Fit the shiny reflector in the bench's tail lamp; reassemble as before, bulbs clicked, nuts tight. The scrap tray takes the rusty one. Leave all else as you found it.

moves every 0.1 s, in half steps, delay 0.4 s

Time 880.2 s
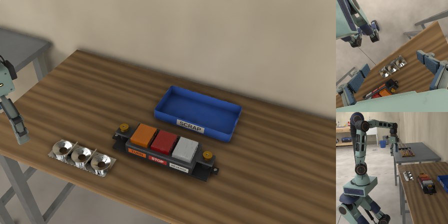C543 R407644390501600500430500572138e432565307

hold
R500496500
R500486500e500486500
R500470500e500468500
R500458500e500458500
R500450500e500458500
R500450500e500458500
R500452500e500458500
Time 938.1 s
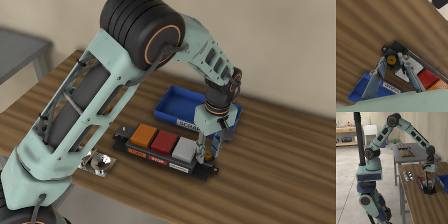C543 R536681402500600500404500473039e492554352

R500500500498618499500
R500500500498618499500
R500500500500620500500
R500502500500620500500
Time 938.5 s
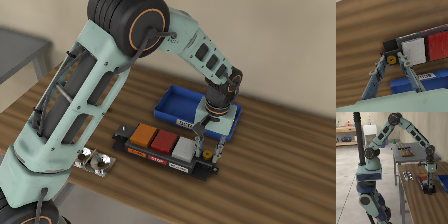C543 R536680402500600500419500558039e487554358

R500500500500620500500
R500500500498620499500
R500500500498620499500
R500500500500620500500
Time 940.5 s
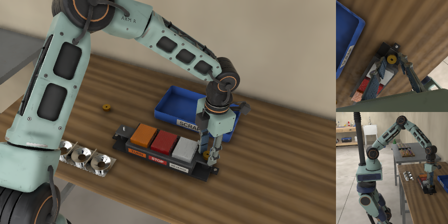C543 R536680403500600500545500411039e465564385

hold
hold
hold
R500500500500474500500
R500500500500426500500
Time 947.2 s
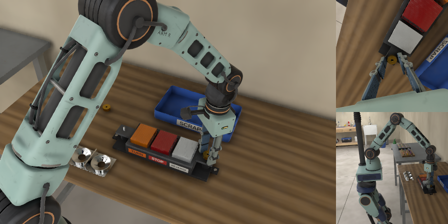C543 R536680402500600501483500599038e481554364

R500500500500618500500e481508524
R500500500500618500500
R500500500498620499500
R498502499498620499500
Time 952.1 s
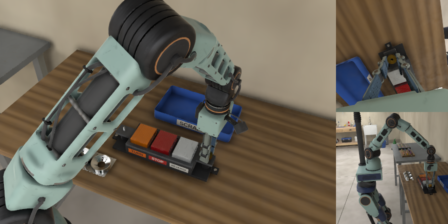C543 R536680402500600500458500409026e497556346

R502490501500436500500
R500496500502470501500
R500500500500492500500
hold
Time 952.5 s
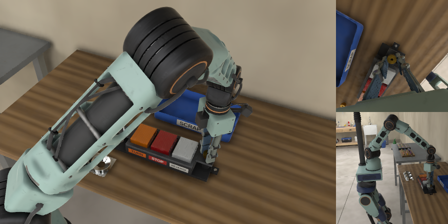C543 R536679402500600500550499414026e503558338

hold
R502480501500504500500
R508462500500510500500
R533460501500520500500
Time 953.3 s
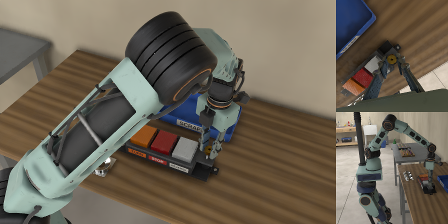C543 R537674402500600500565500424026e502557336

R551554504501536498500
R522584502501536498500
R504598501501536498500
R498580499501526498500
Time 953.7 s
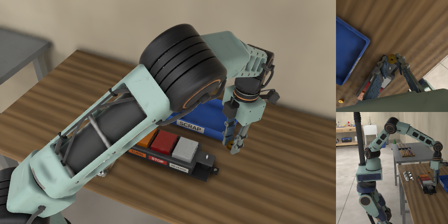C543 R555671403499600499543500410026e508564340

R498546499501512498500
R498520499
hold
hold
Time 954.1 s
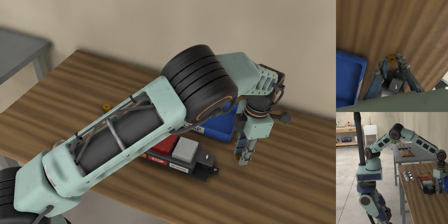C543 R562687404499600500516500401026e514574345

hold
R500500500
R500502500
hold
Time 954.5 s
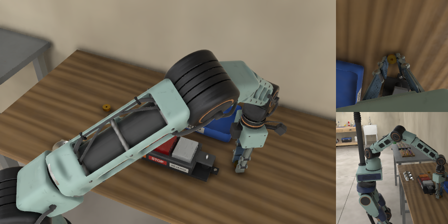C543 R562693404500600500511500401026e515577346

R500502500
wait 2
R500502500500502500511
hold
R500502500500500500500
hold
R500482500500502500500
R500448500500508500500
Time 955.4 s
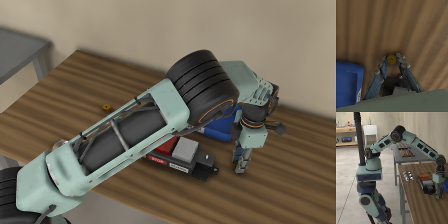C543 R562693404500600500510500401032e515577346

R498412501500512500500
R493388502500516500500
R469398508500520500540
R431432515499520502540
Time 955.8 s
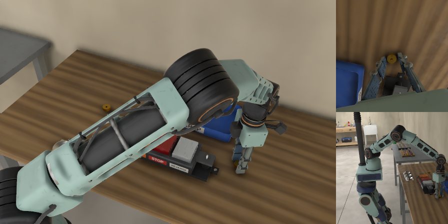C543 R562689404500600500508500400038e514574346

R396468522499520502540
R376490526498520501540e444450505
R367498528498520501540
R362500529499520502540
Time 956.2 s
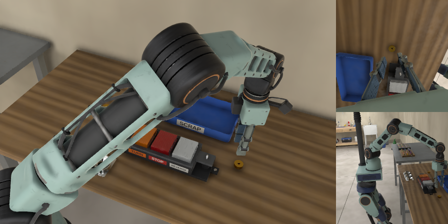C543 R555669405500600501494501400047e504561344

R367504528499520502500
R374508526499520502500
R398532522499520502500
R433568514499520502500
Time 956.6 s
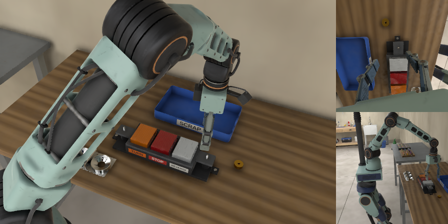C543 R527667411501600500479500402101e491551346

R469582506499516502500
R491568502499510502500
R498540499
R500516500
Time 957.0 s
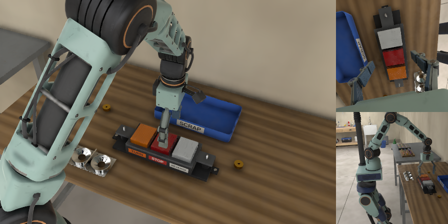C543 R505675415501600500465500406113e484549352

R500504500
hold
hold
R502500499
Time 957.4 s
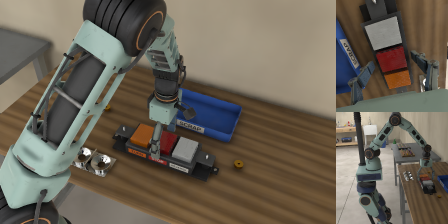C543 R504685416500600500460500408113e487553357

R505500497502500501460
R505500497502500501460
R501500498500500500460
R500500500500500500460
R500500500500500500490
R500500500500500500490
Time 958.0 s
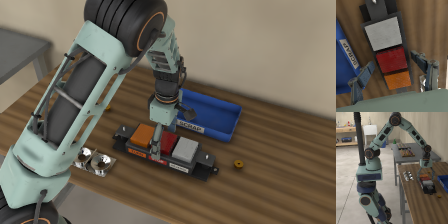C543 R505685415500600500461500408109e487553356

R500496500500500500490
R500480500
R499460502
R496444507
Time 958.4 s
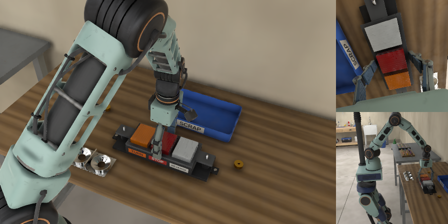C543 R505685415500600500461500408099e487553356

R490438520
R473452548
R452474578
R440490599
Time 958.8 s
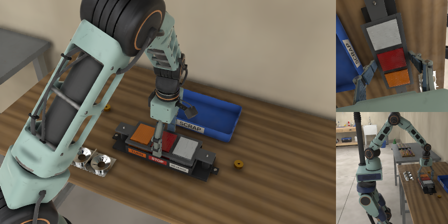C543 R505681415500600500460500408099e485551354

R433498608
R432502611
R432502613
R435500610
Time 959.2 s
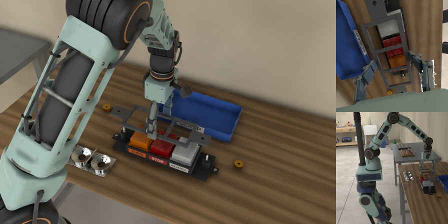C543 R499671425500600500460500408099e481550356

R435500608
R435500610
R434502612
R437504609
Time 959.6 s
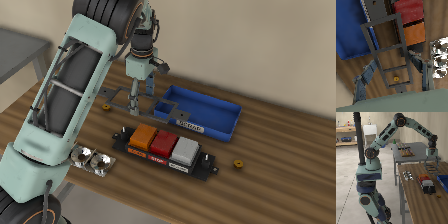C543 R482670452500600499461499408099e477561377

R444508600
R457532577
R473564548
R489590524502500501500
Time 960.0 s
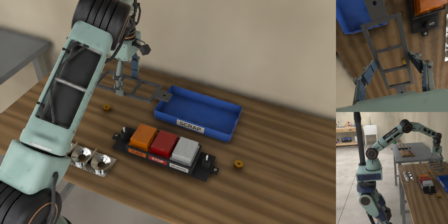C543 R468670476500600499461499408099e468578394

R498600508
R501582502
R502550499
R502518501
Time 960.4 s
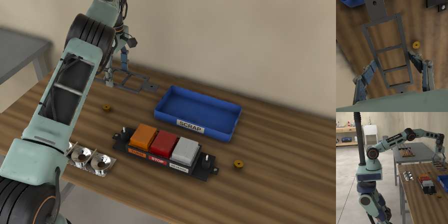C543 R460678489500600500461500408099e461593403

hold
hold
R500508500500500500514
R501508498
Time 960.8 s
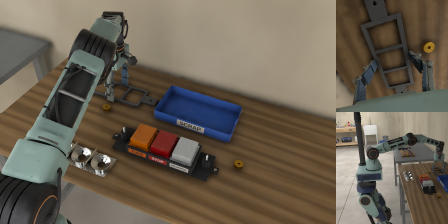C543 R459694491500600501461501408099e461602406

hold
hold
R500494500
R500468500
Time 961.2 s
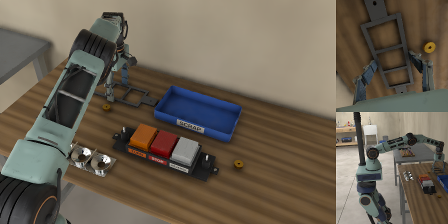C543 R459694491500600501461501408099e461602406

R500434500
R502400499
R507388492498500499474
R523406469
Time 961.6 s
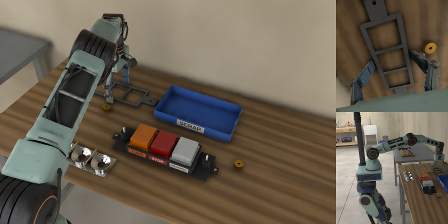C543 R459695490500600500461500408113e461602406

R542440441e546414449
R564470417
R575488401
R577498393500500500500
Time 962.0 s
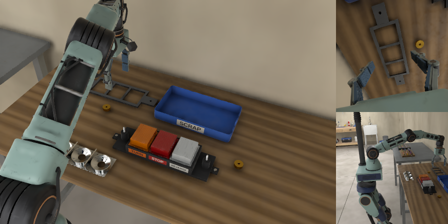C543 R460674489500600500461500408109e462588401

R577500391
R577500393
R579502392
R579500394
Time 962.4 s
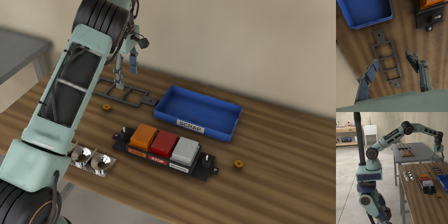C543 R475668470500600501461501408087e475568384

R579500394
R579500394
R581500392
R578502396
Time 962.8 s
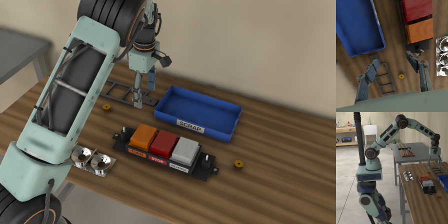C543 R492668447500600501460501408087e482556368

R572508402
R558534423
R540560449
R517566478
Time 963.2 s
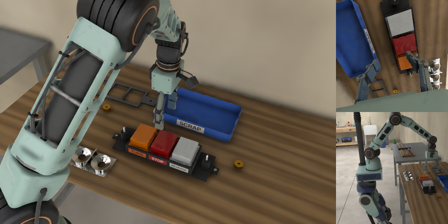C543 R509668424500600501460501408087e485550353

R504552493
R498528499
hold
hold
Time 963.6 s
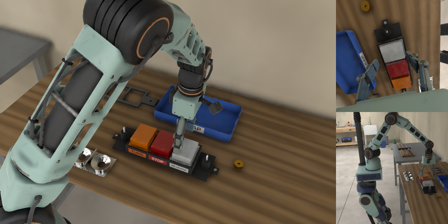C543 R520675410500600500460500408087e490551348

hold
R502500499
R505500497500500500475
hold
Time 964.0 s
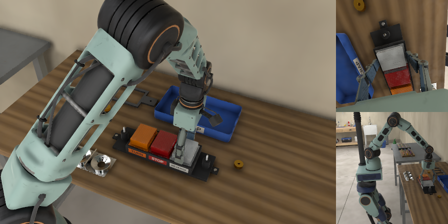C543 R520683409500600500460500408087e492554351

hold
hold
hold
hold
R500496500
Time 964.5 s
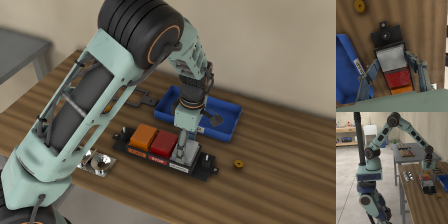C543 R521683408500600500460500408074e492554351

R500478500
R502456499
R510436493
R522430481
